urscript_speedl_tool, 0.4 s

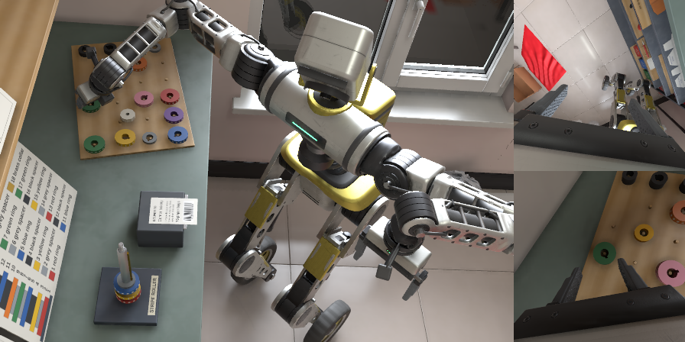R -337 1242 1194, -35 85 39, 73 -1 68, 65. L 346 1038 578, 0 100 0, -72 0 69, 110. Base. Camera 1323, 7 78 62, 100 -9 0

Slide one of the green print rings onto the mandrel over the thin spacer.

speedl(in_tool([0.057, 0.029, 0.074, -0.10, -0.03, 0.16]), a=5) # right
rq_move(103) # right
speedl(in_tool([0.000, 0.000, 0.000, 0.00, 0.00, 0.00]), a=5) # left
rq_move(0) # left
set_base([0.000, 0.000, 0.000])
